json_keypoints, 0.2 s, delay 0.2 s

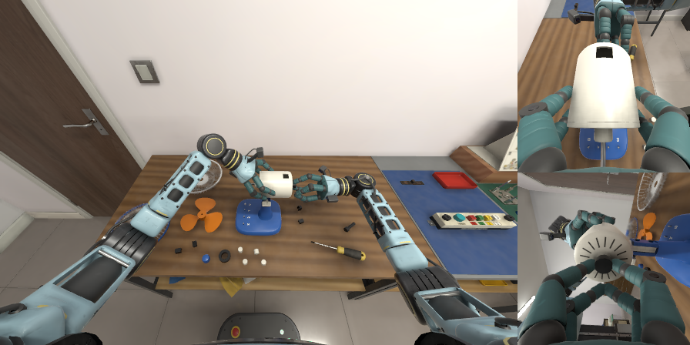R 480 -125 226, -7 100 -1, 10 0 -100, 16, tips 19 -16 129, 19 16 130, -19 5 126, -19 -4 125. L 500 -30 233, -1 -71 -70, -100 2 0, 77, tips 19 46 130, 19 -47 131, -19 -48 131, -19 48 131. Base. Head 0 47. Camera 132 -1 681, 68 0 -73, 0 -100 0
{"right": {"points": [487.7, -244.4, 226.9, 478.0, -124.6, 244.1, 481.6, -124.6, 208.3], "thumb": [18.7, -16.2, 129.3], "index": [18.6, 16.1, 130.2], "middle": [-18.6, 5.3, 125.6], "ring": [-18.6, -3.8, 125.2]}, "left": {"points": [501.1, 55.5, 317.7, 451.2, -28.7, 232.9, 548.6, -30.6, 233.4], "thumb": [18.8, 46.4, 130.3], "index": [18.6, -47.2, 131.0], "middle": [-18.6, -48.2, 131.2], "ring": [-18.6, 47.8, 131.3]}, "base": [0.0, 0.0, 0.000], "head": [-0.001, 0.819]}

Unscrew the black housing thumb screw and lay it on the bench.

{"right": {"points": [493.5, -245.1, 221.2, 482.2, -125.3, 215.6, 501.6, -125.6, 207.6], "thumb": [18.6, 17.1, 107.8], "index": [18.6, -30.2, 90.1], "middle": [-18.6, -28.6, 95.1], "ring": [-18.6, 29.1, 94.7]}, "left": {"points": [502.1, 55.3, 315.8, 459.4, -28.3, 230.6, 541.6, -30.1, 230.8], "thumb": [18.8, 14.4, 126.3], "index": [20.6, -0.2, 120.0], "middle": [-16.6, -1.2, 121.2], "ring": [-16.6, 2.8, 122.3]}, "base": [0.0, -0.1, 0.000]}
